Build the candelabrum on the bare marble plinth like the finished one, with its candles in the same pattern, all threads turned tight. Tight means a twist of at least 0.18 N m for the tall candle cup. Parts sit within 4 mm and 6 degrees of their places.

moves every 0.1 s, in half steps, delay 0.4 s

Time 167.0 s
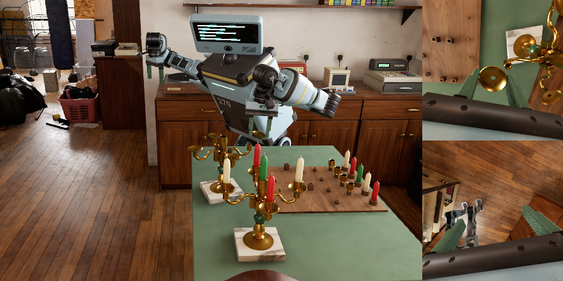C522 R426615759500600499437501578110e434596826 L543617565494600498401494510048e610597598

L500514500
hold
hold
hold
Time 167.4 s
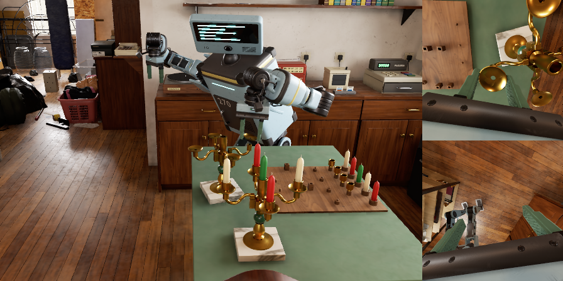C522 R426615759500600499437501578110e434596826 L537619562494600499402494516048e603595596

L502502499
L502506499499500498500
L501510497498500497500
L499510498498500497500
L497508499
L499508498497500499500
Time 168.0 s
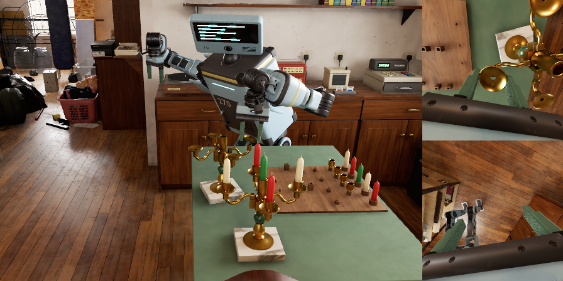C522 R426615759500600499437501578110e434596826 L537621562494600498401494516048e603595596

hold
hold
hold
L500500500500500500518
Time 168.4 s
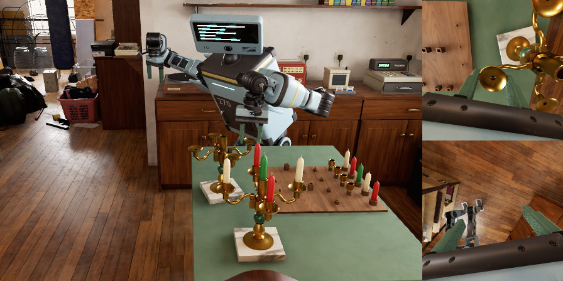C522 R426615759500600499437501578110e434596826 L537623562496600497401497516048e603596596

hold
hold
hold
hold
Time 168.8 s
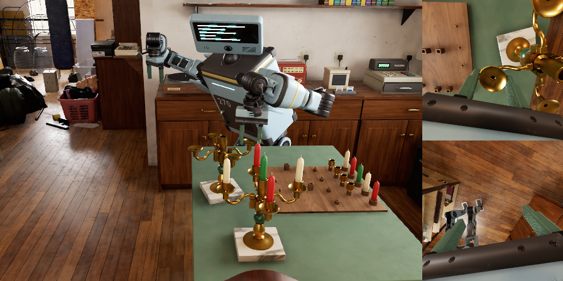C522 R426615759500600499437501578110e434596826 L537623562496600496401497516048e604596596

hold
L500480500
L503460501
L523452502497496499500
L550460503493490500500
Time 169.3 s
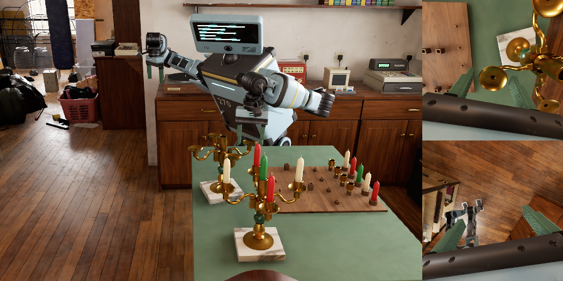C522 R426615759500600499437501578110e434596826 L537623562496600496401497516066e604596596

L580488505489484502500
L599520504487480502500
L608536503486478500500
L607536506486476500473
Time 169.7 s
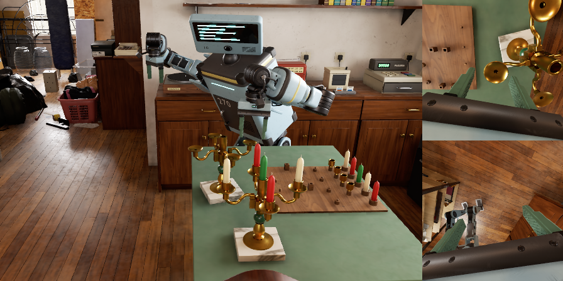C522 R426615759500600499437501578110e434596826 L540616562497600495401497514066e603594596

L605534507487478499500
L607536506486478497500
L609536505486478497500
L609536505486478497500e565540572
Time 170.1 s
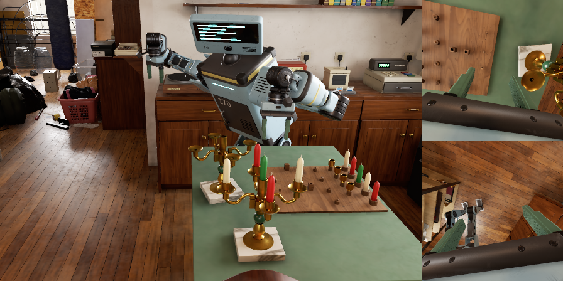C522 R426615759500600499437501578110e434596826 L561620563497599484400497499066e620601603

L607536506485478495500e562522579
L608534508487478494500e559510586
L610534507487478494500e554506589
L609536505487478494500
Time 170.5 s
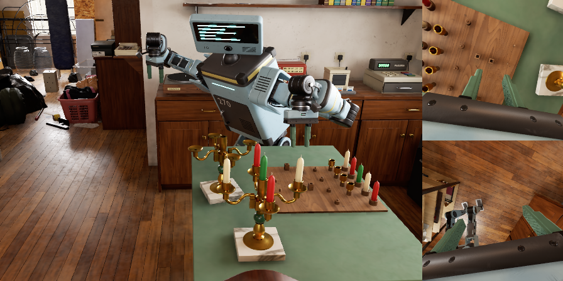C522 R426615759500600499437501578110e434596826 L582626564501597474401497484039e636612617

L605538507487480494500
L597540505487480494500
L567552504491486494500
L537560502495492496500
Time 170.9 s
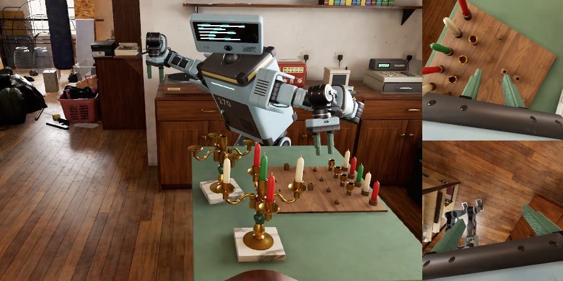C522 R426615759500600499437501578110e434596827 L609635566511593464406498466039e649616635

L516552502
L504536502
L498518501
hold
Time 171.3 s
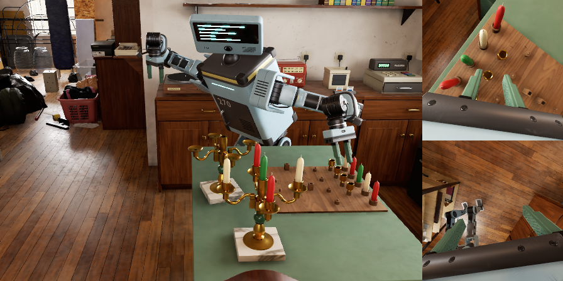C522 R426615759500600499437501578110e434596826 L627646567519589459411499455039e654621650

hold
hold
L499518498
L496536498501500502500
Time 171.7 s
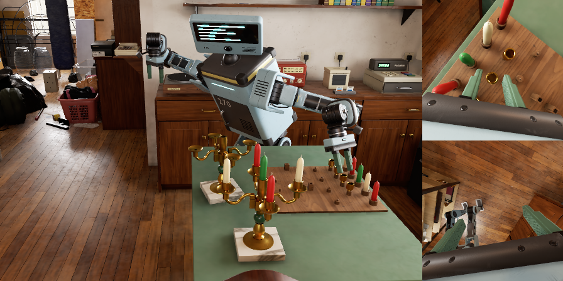C522 R426615759500600499437501578110e434596826 L628652567520589459411499454039e655623654

L497538499
L500528500
L501516502
hold
L500500500
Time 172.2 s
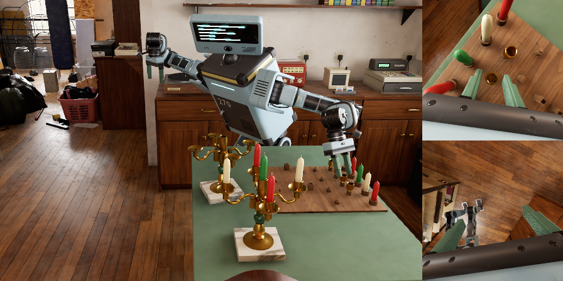C522 R426615759500600499437501578110e434596826 L627657566519589459411498454039e655623654

L500500500500500500461
hold
L500500500
hold
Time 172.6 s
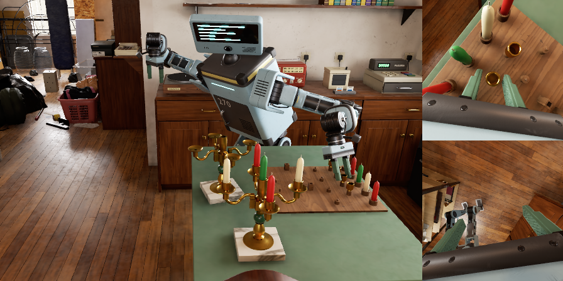C522 R426615759500600499437501578110e434596826 L627660567519589459411498454039e655624655

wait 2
L500480500
L500458500
L499442498
L496434498
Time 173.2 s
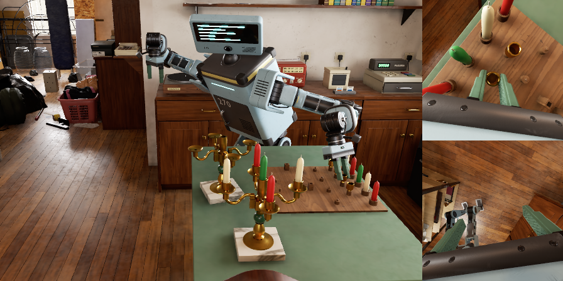C522 R426615759500600499437501578110e434596826 L627660567519589459411498454024e655624655

L486428497499502498500
L471426495497504499500
L446430490496506501500
L424440486495508503500
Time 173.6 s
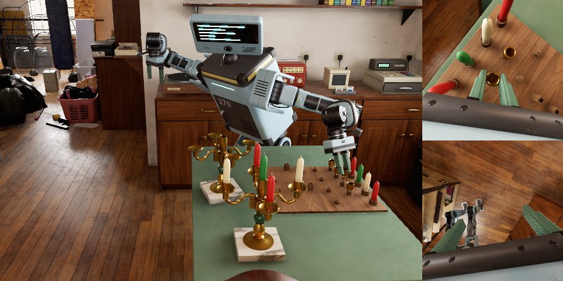C522 R426615759500600499437501578110e434596826 L627652566519589459411498454024e655623653

L405452483493510504500
L395460483492510506500
L390462482493512507500
L388464483494512509500
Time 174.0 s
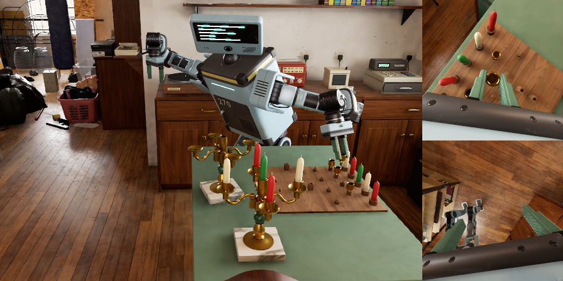C522 R426615759500600499437501578110e434596826 L621637566518588457410497457024e653619646

L391464483496512508500
L391464483496512508500
L389464484497512507500
L389464484499512506500
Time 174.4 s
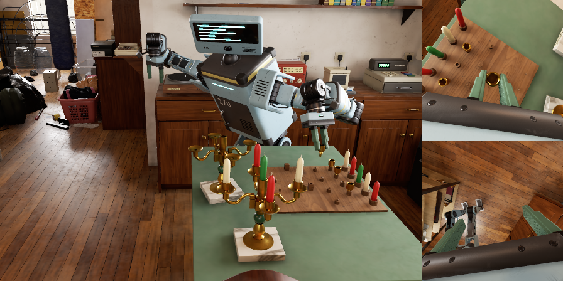C522 R426615759500600499437501578110e434596826 L598627562511587451407492464024e647615631

L391464483498512504500
L392464485498512501500
L392462485500512500500
L392464485502512499500
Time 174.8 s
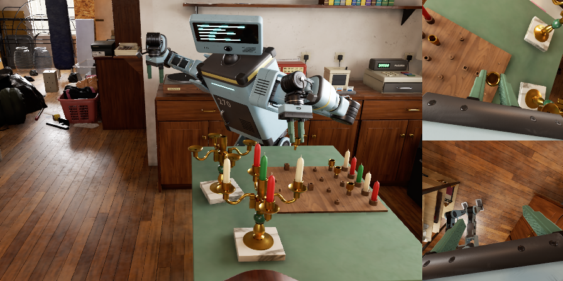C522 R426615759500600499437501578110e434596826 L575619558502585448405485473024e635609615

L393464487502512496500e404464456
L393464487503512493500e395470461
L392468485504512492500e396458473
L395466486504512492500e400440487
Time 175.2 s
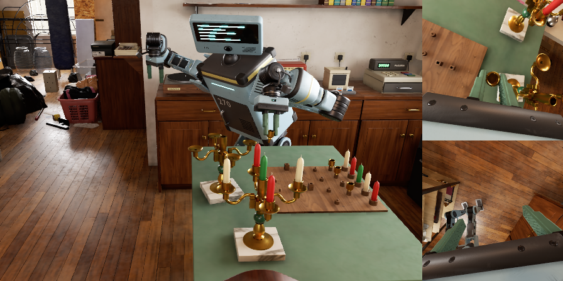C522 R426615759500600499437501578110e434596826 L551611555496585448403484482024e618600602

L394462488503512491500e402428500
L395462486503512491500e396430509
L399466485503512491500e388452512
L404476485502512492500e388466516
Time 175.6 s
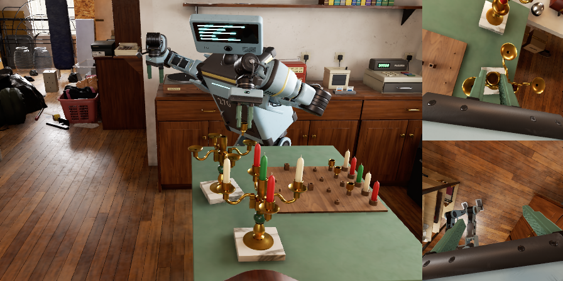C522 R426615759500600499437501578110e434596826 L527604552495587452401489490024e596592594

L417502487500510493500e412488515
L437524491499508496500e436504509
L462542494501504497500e468514502
L481544496
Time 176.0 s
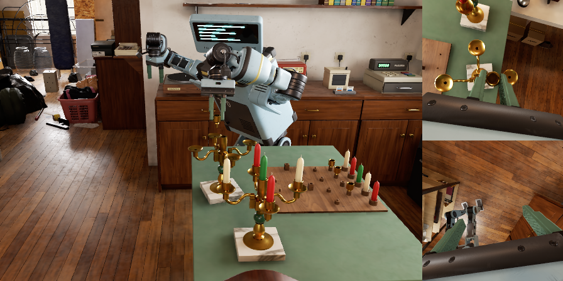C522 R426615759500600499437501578110e434596826 L504596549498589455400497499024e573578595

L493540497500502500500
L497536499
L500534500
L500532500
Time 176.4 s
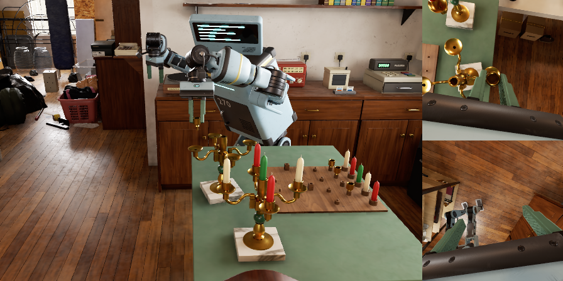C522 R426615759500600499437501578110e434596826 L490600547499590456400501505024e558577597

L500528500
L501524502
L501514502
hold
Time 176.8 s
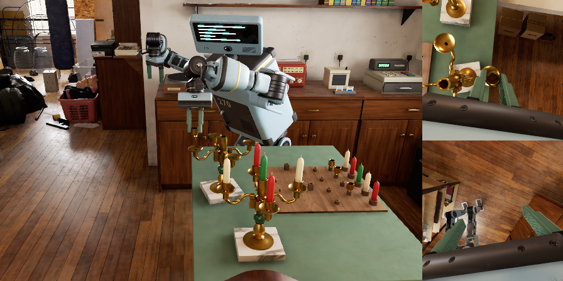C522 R426615759500600499437501578110e434596826 L488608547499590456400501505024e559581596

hold
L501504497
L501508497503500501500
L502510499
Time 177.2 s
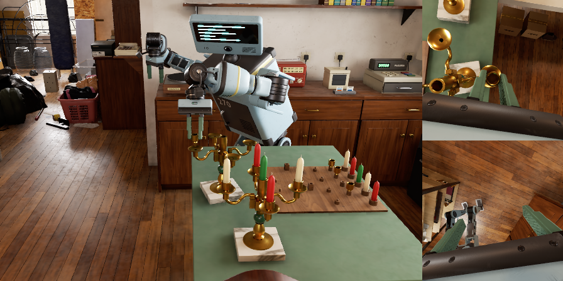C522 R426615759500600499437501578110e434596826 L489613547499590456400501505024e560583595

L500508500
L500510500
L500512500
L500514500
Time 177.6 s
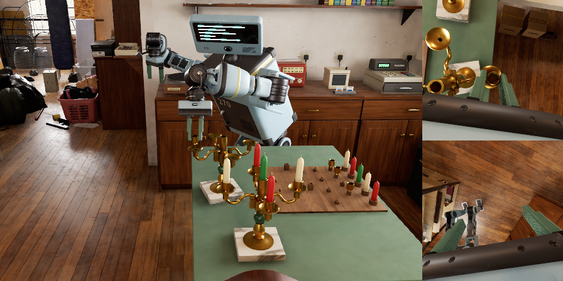C522 R426615759500600499437501578110e434596826 L489614546499590457400501505024e560583595

L500516500
L501516502
L503514501
L502508499
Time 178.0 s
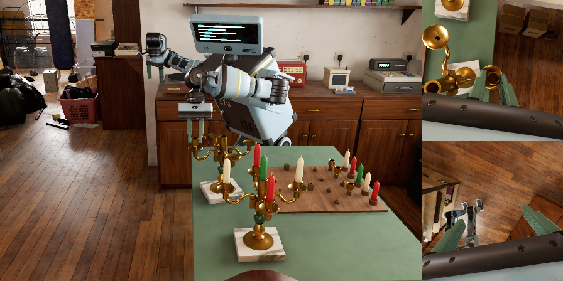C522 R426615759500600499437501578110e434596826 L489617546499590457400501505024e561584595

hold
L500500500
hold
L500500500502500499510
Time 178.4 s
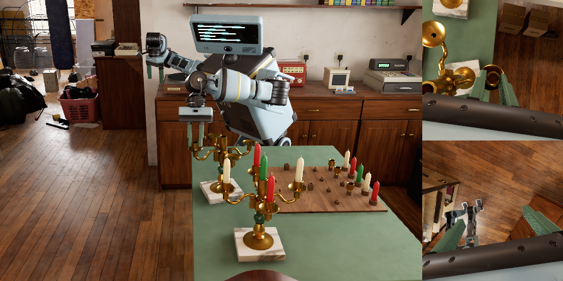C522 R426615759500600499437501578110e434596826 L489620546498590457400501505024e561585594

L500500500502500499509
hold
hold
hold
hold
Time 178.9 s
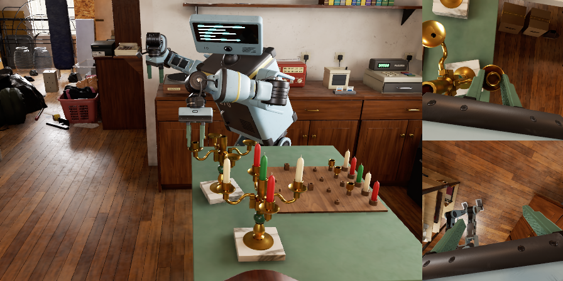C522 R426615759500600499437501578110e434596826 L489620546499591458400501505034e561585594

L500480500
L500458500e493490504
L500438500
L503430501
L512422500500498500500
L529426500502496499500
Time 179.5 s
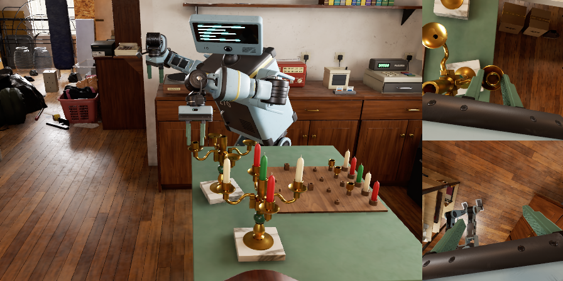C522 R426615759500600499437501578110e434596826 L489617546499591458400501505033e561585594

L560454501504494499500
L588486502507492500500
L604516501510490501500
L605536503510488501500
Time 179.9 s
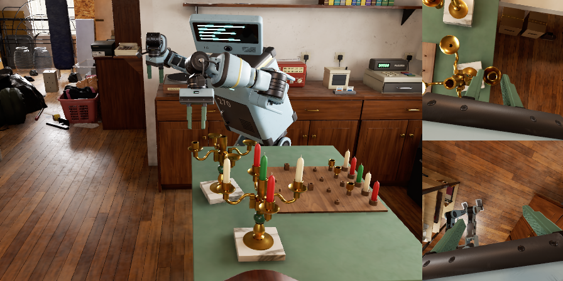C522 R426615759500600499437501578110e434596826 L491602546499591458400501505033e558579597

L606544504510488501500
L604546505510490501500
L604544505511490502500
L606544504511490502506
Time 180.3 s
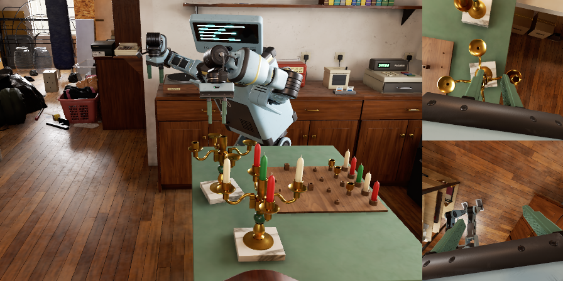C522 R426615759500600499437501578110e434596826 L510600547502593463400501498033e572578595

L605544503510490501500
L603544504510490501500
L603542504510490501500
L604544505510490501500
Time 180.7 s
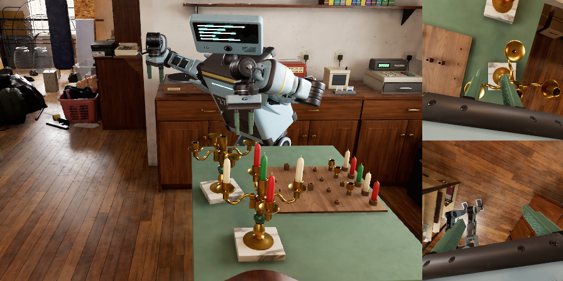C522 R426615759500600499437501578110e434596826 L533610548503595470400500490033e593586595

L604544505511488502500
L603542504509488503500
L603542504508490502500
L605544503510490501500
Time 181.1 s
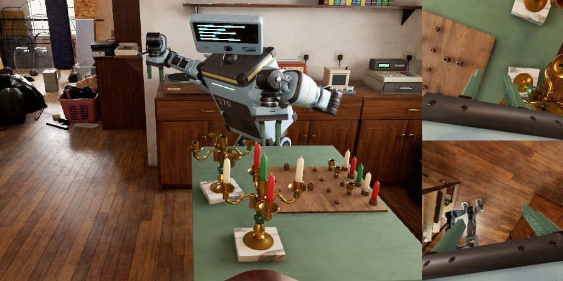C522 R426615759500600499437501578110e434596826 L556619549504597477401500483039e611595599

L603544504511490502500
L603544504509490503500e543536539
L603542504508490502500e538532540
L605542503508488502500e535524539
